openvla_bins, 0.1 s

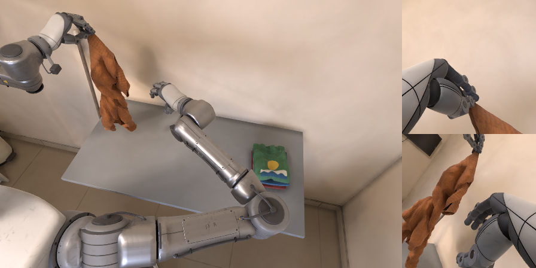R -155 -118 930, -42 12 90, -52 -85 -13, 53, tips 13 16 134, 25 85 135, 7 86 135, -11 86 131. L -371 -330 806, 38 -21 90, -28 90 33, 0, tips 20 -55 130, 27 -59 136, 6 -59 136, -11 -51 132. Base. Camera 1104, 1 -62 -79

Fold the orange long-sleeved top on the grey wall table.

126 127 129 120 123 134 132 128 128 128 128 128 128 128 128 128 128 128 128 128 128 128 128 128 128 0 128 128 128 128 128 128 128 128 128 128 128 128 128 128 128
